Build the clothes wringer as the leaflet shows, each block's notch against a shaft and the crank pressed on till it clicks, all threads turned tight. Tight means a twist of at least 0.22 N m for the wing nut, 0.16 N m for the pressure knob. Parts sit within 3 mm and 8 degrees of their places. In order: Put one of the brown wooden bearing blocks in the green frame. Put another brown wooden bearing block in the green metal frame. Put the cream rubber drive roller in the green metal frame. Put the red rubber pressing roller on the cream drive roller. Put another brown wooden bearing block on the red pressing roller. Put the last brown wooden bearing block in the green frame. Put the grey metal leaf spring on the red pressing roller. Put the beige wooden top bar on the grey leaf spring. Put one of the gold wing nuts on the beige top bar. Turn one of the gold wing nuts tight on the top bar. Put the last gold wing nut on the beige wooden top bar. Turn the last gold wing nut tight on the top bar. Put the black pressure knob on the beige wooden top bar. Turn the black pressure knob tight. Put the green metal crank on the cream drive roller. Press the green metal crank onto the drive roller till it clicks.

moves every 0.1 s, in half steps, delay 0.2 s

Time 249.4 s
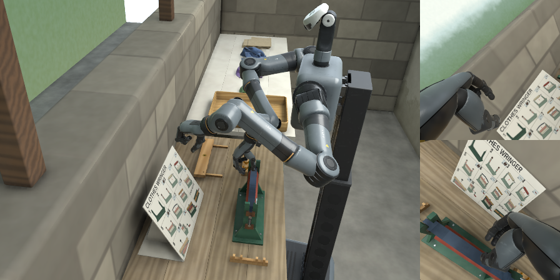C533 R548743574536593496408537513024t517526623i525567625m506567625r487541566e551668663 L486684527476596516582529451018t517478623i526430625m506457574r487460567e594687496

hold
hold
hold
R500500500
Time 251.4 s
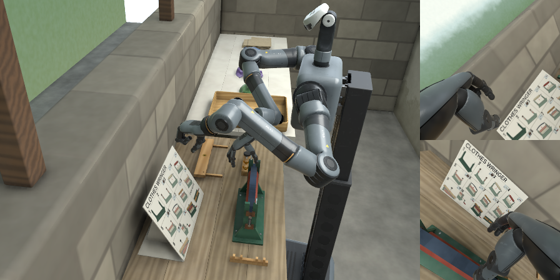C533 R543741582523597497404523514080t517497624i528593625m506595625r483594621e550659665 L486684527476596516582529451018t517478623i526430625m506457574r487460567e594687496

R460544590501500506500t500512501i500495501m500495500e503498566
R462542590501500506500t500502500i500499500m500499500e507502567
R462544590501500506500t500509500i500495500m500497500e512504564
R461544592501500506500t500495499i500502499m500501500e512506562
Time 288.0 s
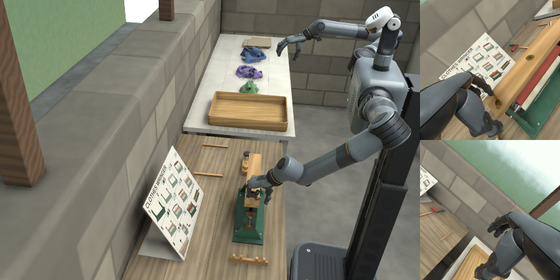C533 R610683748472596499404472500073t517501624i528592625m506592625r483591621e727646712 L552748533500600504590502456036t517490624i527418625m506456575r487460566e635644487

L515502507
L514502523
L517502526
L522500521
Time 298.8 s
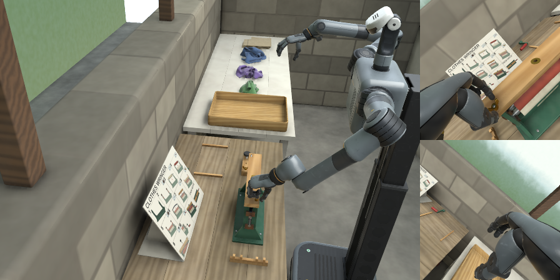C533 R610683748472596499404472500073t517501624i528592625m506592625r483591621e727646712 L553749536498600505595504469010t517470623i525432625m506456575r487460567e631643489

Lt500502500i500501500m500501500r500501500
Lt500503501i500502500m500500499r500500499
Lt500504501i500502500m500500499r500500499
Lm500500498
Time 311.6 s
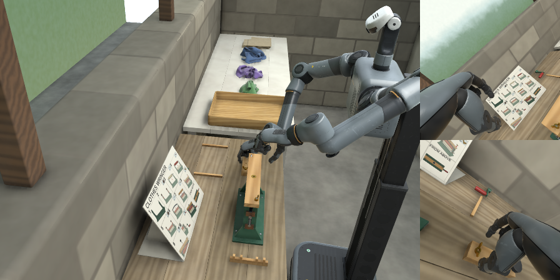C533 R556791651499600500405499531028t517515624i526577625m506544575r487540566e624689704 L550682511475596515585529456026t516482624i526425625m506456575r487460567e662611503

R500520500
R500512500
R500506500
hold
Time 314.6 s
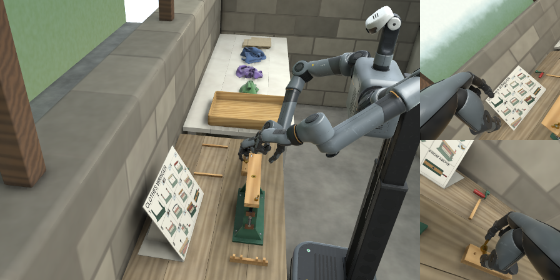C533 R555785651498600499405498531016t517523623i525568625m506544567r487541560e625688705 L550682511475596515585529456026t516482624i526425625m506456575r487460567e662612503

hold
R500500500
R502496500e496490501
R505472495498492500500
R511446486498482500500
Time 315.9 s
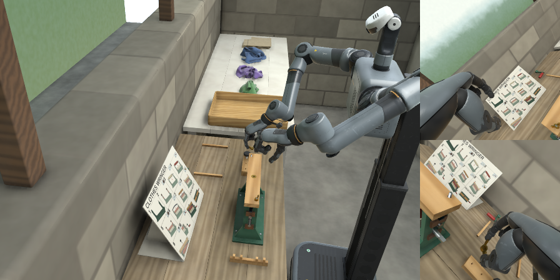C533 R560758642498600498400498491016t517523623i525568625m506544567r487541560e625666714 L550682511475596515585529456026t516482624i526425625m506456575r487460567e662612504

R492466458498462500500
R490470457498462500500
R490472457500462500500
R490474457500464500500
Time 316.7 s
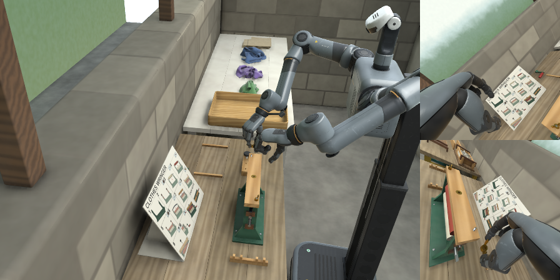C533 R557744623500600496421498438016t517523623i525568625m506544567r487541560e618649705 L550682511475596515585529456026t516482624i526425625m506456575r487460567e662611503

R490490467498462500500
R491492472500462500500
R491496476500462500500e482470425
R494500478500464500500e484488436
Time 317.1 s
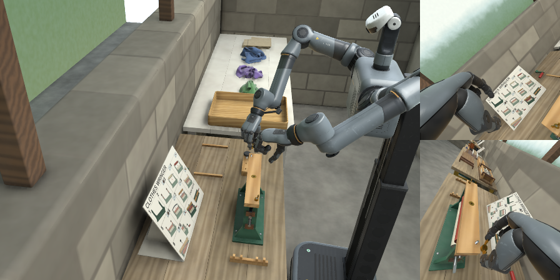C533 R555742616501600496442497418016t517523623i525568625m506544567r487541560e613638691 L550682511475596515585529456026t516482624i526425625m506456575r487460567e662611503

R495500483500472500500
R496500487500480500500
R499502494500488500500
hold
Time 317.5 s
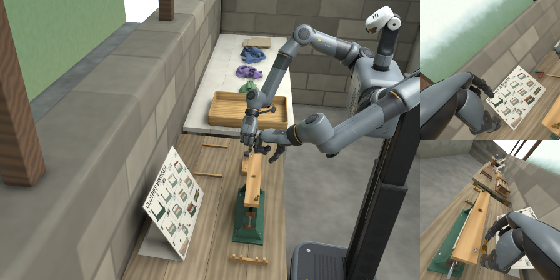C533 R553741611502600496465497406016t517523623i525568625m506544567r487541560e609634677 L550683511475596515585529456026t516482624i526425625m506456575r487460567e662611504

hold
R504502501
R508506502
R508510500502500498500
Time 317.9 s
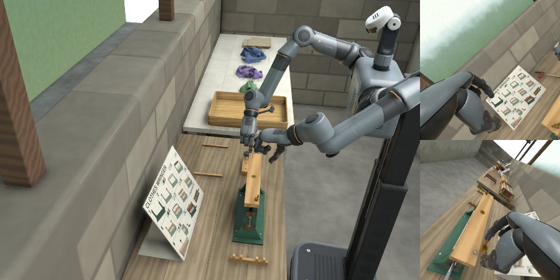C533 R553742610502600496470497405016t517523623i525568625m506544567r487541560e609634675 L550682511475596515585529456026t516482624i526425625m506456575r487460567e662611503

R506512499
R504512499
R502512500
R500510500
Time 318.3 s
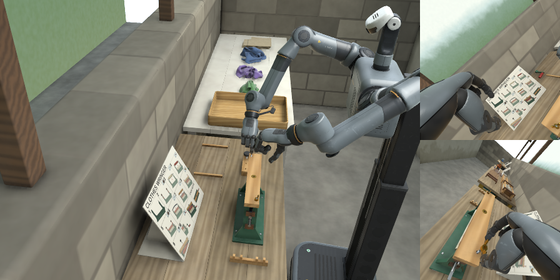C533 R554743610503600497470498405016t517523623i525568625m506544567r487541560e608635675 L550682511475596515585529456026t516482624i526425625m506456575r487460567e662612503

R500506500
hold
hold
hold
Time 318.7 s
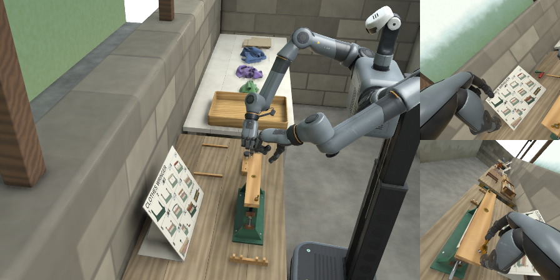C533 R555746610503600497470498405016t517523623i525568625m506544567r487541560e608637675 L550682511475596515585529456026t516482624i526425625m506456575r487460567e662612503

R502502500
R502502502500500502500
R500502502502502502500
R500502502502502502500
R500504500
R502508500500500502500
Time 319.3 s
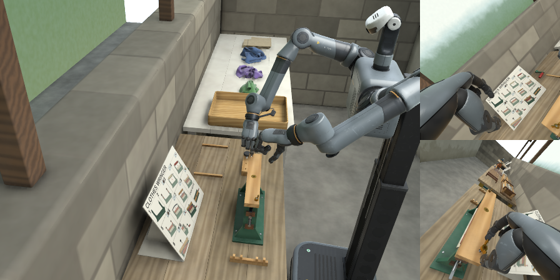C533 R555746610502600498469498405016t517523623i525568625m506544567r487541560e608637676 L550682511475596515585529456026t516482624i526425625m506456575r487460567e662612503

R500510500
R500510500
R502510500
hold
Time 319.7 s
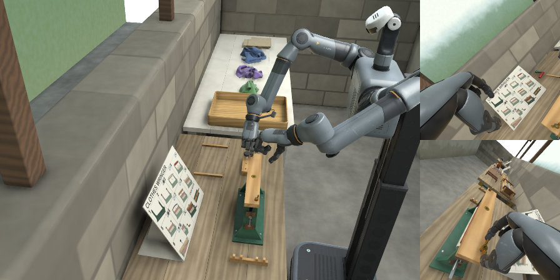C533 R555748610500600498469498405016t517523623i525568625m506544567r487541560e608639677 L550682511475596515585529456026t516482624i526425625m506456575r487460567e662612503

R500498500
hold
hold
hold
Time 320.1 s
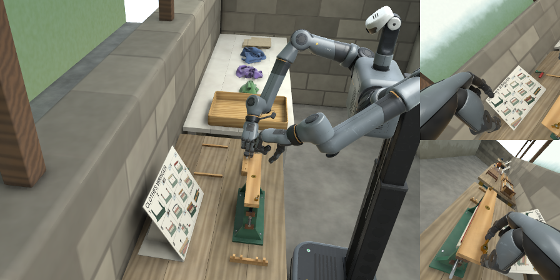C533 R555748610500600498469498405016t517524623i525568625m506544567r487541560e608639677 L550682511475596515585529456026t516482624i526425625m506456575r487460567e662611503

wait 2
Rt501503500i500497500
R502498502t500501500i500499500
Rt500499500i500501500
Rt500498500i500501500
R500500500t500497500i500502500
Rt500497500i500502500
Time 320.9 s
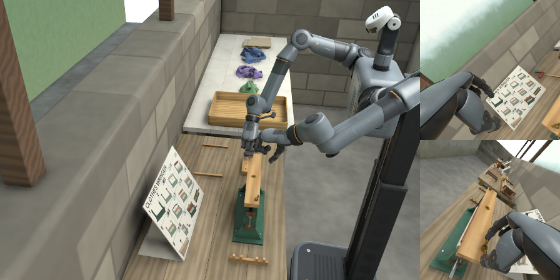C533 R555748610500600498469498405017t516523623i526570625m506544567r487541560e608639677 L550683511475596515585529456026t516482624i526425625m506456575r487460567e662612503

Rt500493500i501508500m500500502r500500502
Rt500491500i501510500m500500505r500499504
Rm500500506r500499505
Rt500495500r500499504
Rm500500503
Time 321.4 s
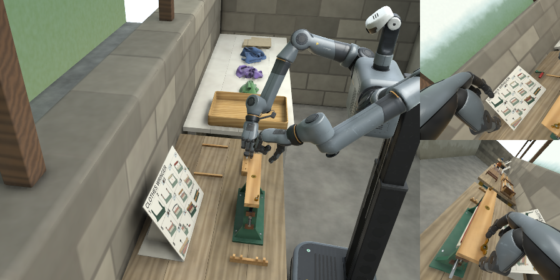C533 R555748610500600498469498405028t516516623i526577625m506544569r487541562e608639677 L550682511475596515585529456026t516482624i526425625m506456575r487460567e662612503

hold
R506500503r500500501
R520502512
R528504522
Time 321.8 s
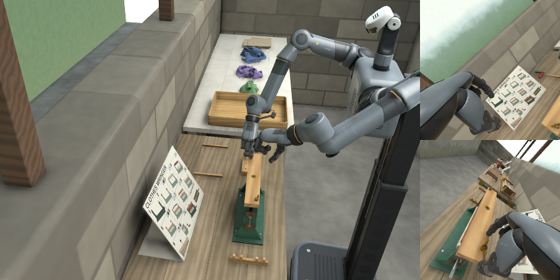C533 R555748610500600498469498405034t516511623i527581625m506544574r487540566e608639677 L550682511475596515585529456026t516482624i526425625m506456575r487460567e662612503

R520504531
R507504528
R487502512
R473502501
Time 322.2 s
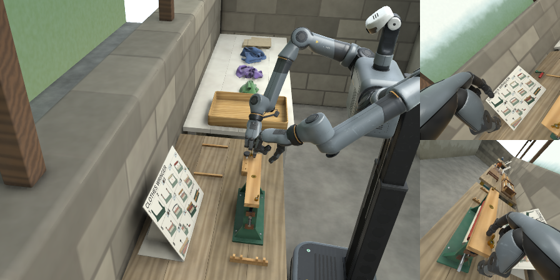C533 R559749615500600498469498405035t516511623i527581625m506544575r487540567e609639683 L550682511475596515585529456026t516482624i526425625m506456575r487460567e662612503

R471502500
R471500511
R475500522
R484500529
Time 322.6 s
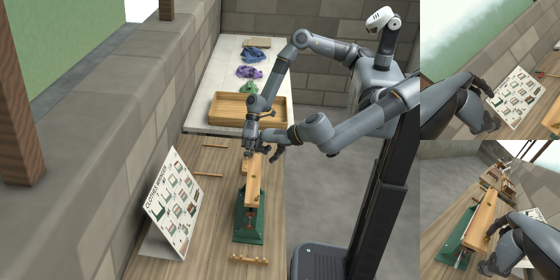C533 R555749616501600498470498405035t516511623i527582625m506544575r487540567e608640681 L550682511475596515585529456026t516482624i526425625m506456575r487460567e662611503

R496500532i500497499
R506500530
R518502524i500494499
R526502515
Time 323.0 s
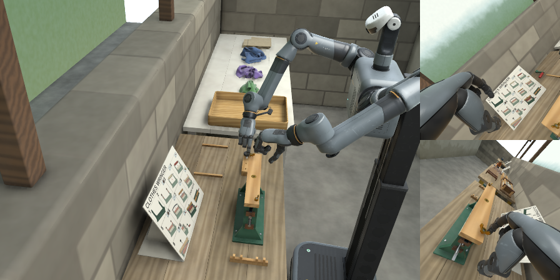C533 R552749621500600498469498405037t516511623i527586625m506544575r487540567e609640682 L550683511475596515585529456026t516482624i526425625m506456575r487460567e662612503

R529500506i499494500
R527500495i500495500
R525500485
R519500475
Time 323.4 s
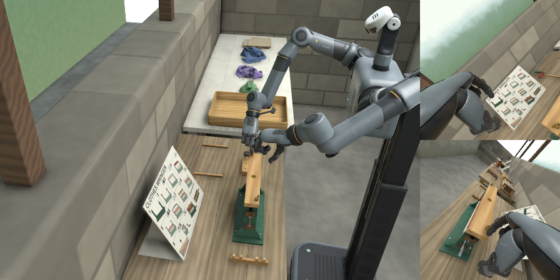C533 R557749623500600498469498405034t516511623i527580624m506544575r487540567e611639687 L550683511476596515585529456026t516482624i526425625m506456575r487460567e662612503

R510502469i500501501
R500502469i500503501
R489502473i501505501
R480504480i501507501
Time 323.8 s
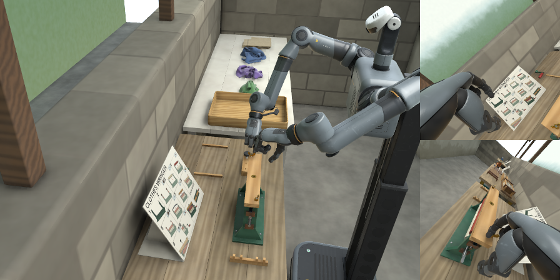C533 R559749619500600498469498405031t516511623i526575624m506544575r487540567e611639687 L550682512475596515585529456026t516482624i526425625m506456575r487460567e662611504

R472502488i501511501
R464502499i501516501 L496502497
R457502510i502519501
R454502517i502522501 L487508495
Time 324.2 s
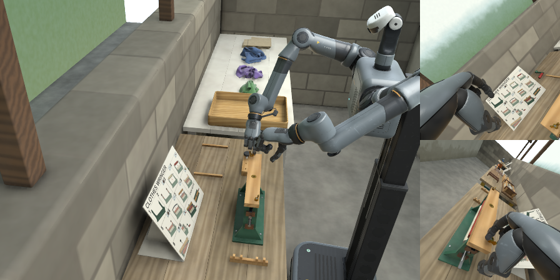C533 R558749616501600497471498404028t516511623i526569624m506544575r487540567e609640682 L552682512475596515585529456026t516482624i526425625m506456575r487460567e662611504

R453504519i502523500
R453504519i502523500
R452504517i502523499 L481508502
Ri502521499
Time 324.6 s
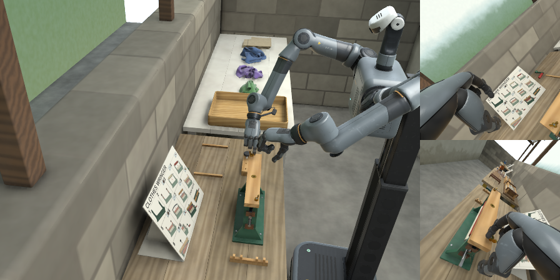C533 R558749618502600497473497404031t516511623i526575625m506544575r487540567e609640681 L553681511475596515585530456026t516482624i526425625m506456575r487460567e662612503

Ri502521499
hold
hold
R446504508503516505500i502520498
R441504509
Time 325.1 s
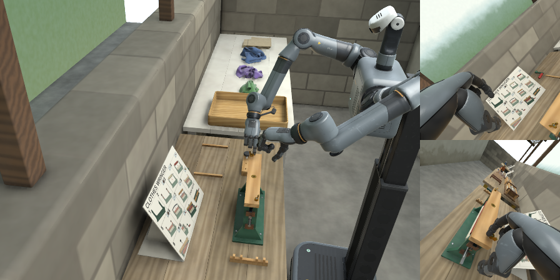C533 R558749619502600496475497403034t516511623i527580625m506544575r487540567e609640681 L553681512475596515585530456026t516482624i526425625m506456575r487460567e662612503

R437504510505518505500
R484510497500500498500
R482510498
hold
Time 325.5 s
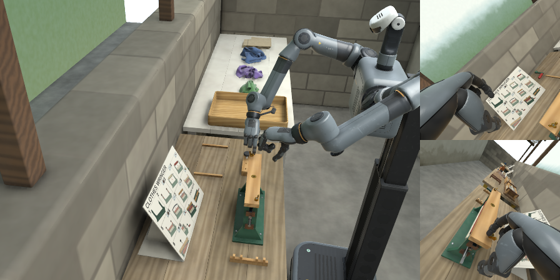C533 R558749620503600497475497403035t516511623i527582625m506544575r487540567e608640681 L553681512474595515585530456026t516482624i526425625m506456575r487460567e662611503

Ri500502500
R504496501i500495501
Ri499491502 L511494504
Ri499489502
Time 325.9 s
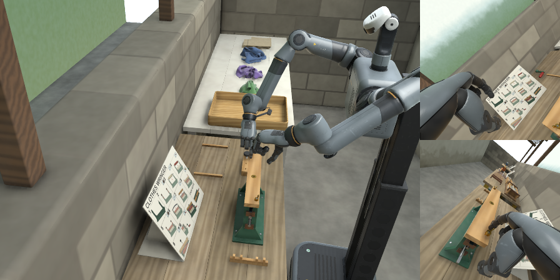C533 R555751619504600496476497403043t516511623i528599623m506544575r487540567e608640681 L549683511476596515585529456026t516482624i526425625m506456575r487460567e662612504

R497502504i499488501
Ri499486500
R497504504i499485500
Ri499484500
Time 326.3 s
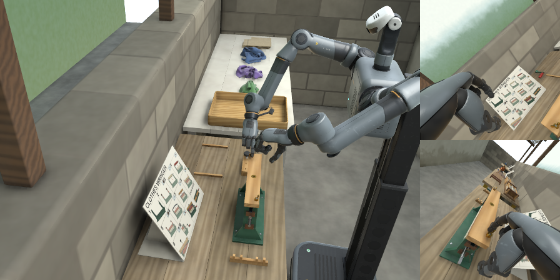C533 R556750619504600496475497403040t516511623i528593625m506544575r487540567e608640681 L550683511475596515585529456026t516482624i526425625m506456575r487460567e662612503

Ri498483500
Ri498483500
Ri498481499
Ri498480499
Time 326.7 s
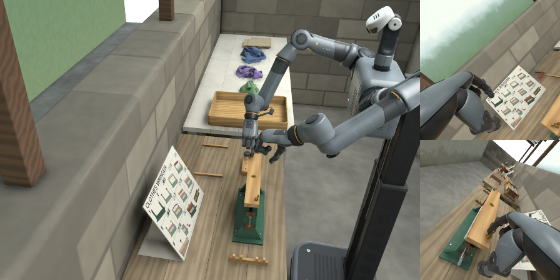C533 R556749618504600496475497403039t516511623i527589625m506544575r487540567e608640681 L551683511475596516585529456026t516482624i526425625m506456575r487460567e662612503

Ri498479499
Ri498479498 L501498504
R499504514i498478498
Ri498478498
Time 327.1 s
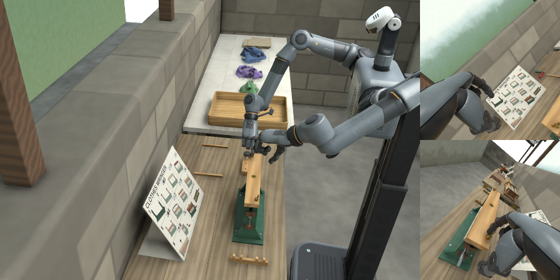C533 R556749618504600496475497403037t516511623i527587625m506544575r487540567e608640681 L550683511475596516585529456026t516482624i526425625m506456575r487460567e662612503

Ri498478498
hold
R500502502500500500500
hold
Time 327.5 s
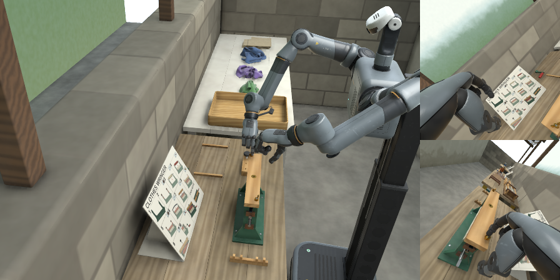C533 R556749618503600495475496403034t516511623i527581625m506544575r487540567e609640681 L550683511475596516585529456026t516482624i526425625m506456575r487460567e662612503

hold
hold
Ri499488498
L502498502
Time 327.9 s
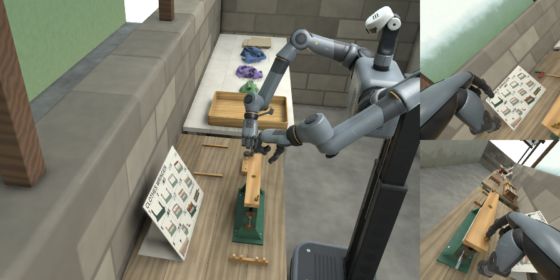C533 R556748617504600494475495403032t516511623i526577625m506544575r487540567e609640681 L550683511476596516585529456026t516482624i526425625m506456575r487460567e662612503

R498504510504502501500i499489498
R496508507506506503500i499490498
R493510507507510505500i499491498 L499498506
R499500504498498498500i499493498 L499500504
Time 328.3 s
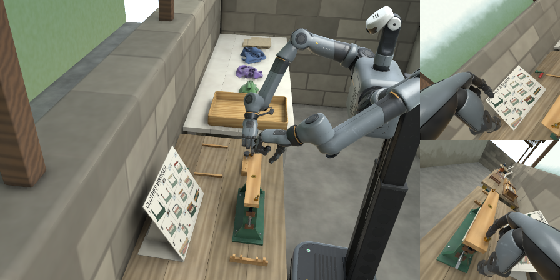C533 R556748617503600495474496404032t516511623i526577625m506544575r487540567e608640681 L550683511475596516585529456026t516482624i526425625m506456575r487460567e662612503

Ri499494499
Ri500495499
Ri500497500
Ri500498500
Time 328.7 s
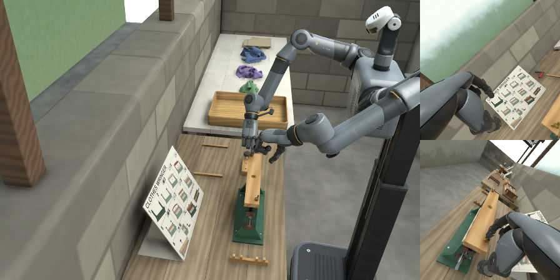C533 R556748616504600494474495404032t516511623i526576624m506544575r487540567e608640681 L550683511475596515585529456026t516482624i526425625m506456575r487460567e662612503

Ri500498500
R499502504502502502500i500499500
R496506501504504503500i500499500
R494508501507508505500i500500501
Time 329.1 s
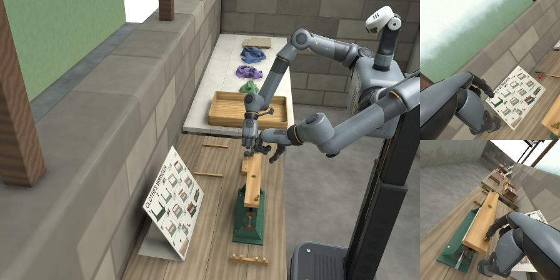C533 R556748617503600495474496404032t516511623i526577624m506544575r487540567e608640681 L550683511475596515585529456026t516482624i526425625m506456575r487460567e662612503

R500500502500500500500i500501501
Ri500503501
Ri500503500
Ri500504500
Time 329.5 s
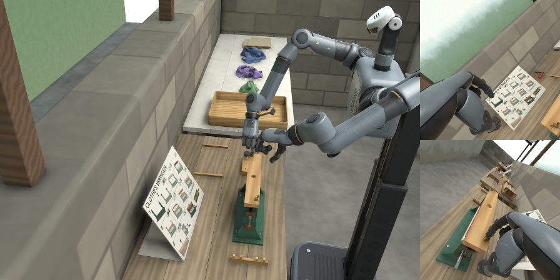C533 R556748617502600495473496404033t516511623i526578625m506544575r487540567e609639681 L551682511475596515585529456026t516482624i526425625m506456575r487460567e662612503

hold
Ri500505500
hold
R496504497502502500500i500504500
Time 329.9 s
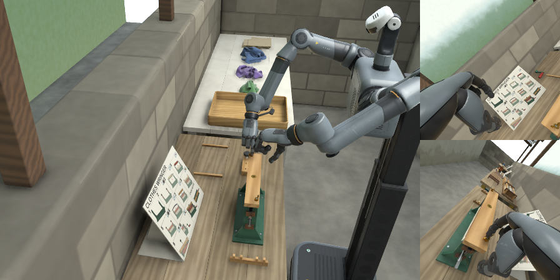C533 R556748617503600495473496404034t516511623i527580625m506544575r487540567e609639681 L550683512475596515585529456026t516482624i526425625m506456575r487460567e662612503

R493506496504504503500i500501500
R493506496506506503500
R494504499504506503500i500498500
R491502502
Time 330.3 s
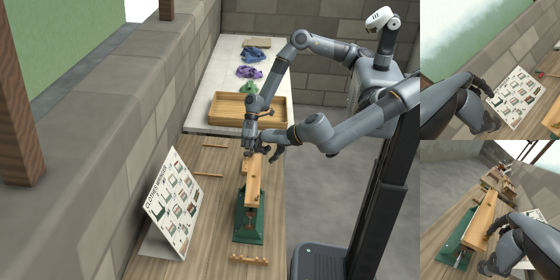C533 R555749616502600497471497404036t516511623i527584625m506544575r487540567e608640681 L550683511475596515585529456026t516482624i526425625m506456575r487460567e662612503

R489502506i500498500
R488502510i500498500
R491502513i500497500
R493500513
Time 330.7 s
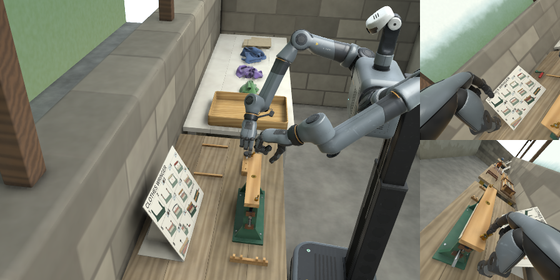C533 R553750616501600498470498405036t516511623i527583625m506544575r487540567e608640680 L551683511475596515585529456026t516482624i526425625m506456575r487460567e662612503

R495500515
R497500516
R499500516i500496499
R501502516
